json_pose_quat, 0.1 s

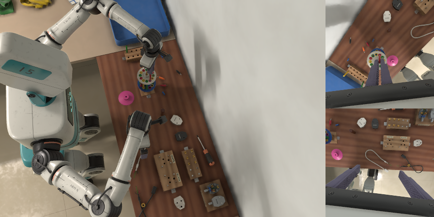R 410 -200 311, 0 0 -100, 0 -100 0, 128. L 511 139 273, 0 0 -100, -60 -80 0, 7. Base. Camera 366 -513 1514, 12 34 -93, 98 -19 6
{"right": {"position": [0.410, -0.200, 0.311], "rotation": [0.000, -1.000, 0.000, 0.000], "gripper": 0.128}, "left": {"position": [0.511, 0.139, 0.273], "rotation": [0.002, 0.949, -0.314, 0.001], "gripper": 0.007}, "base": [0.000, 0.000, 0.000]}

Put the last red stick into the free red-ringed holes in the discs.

{"left": {"position": [0.510, 0.140, 0.266], "gripper": 0.000}}
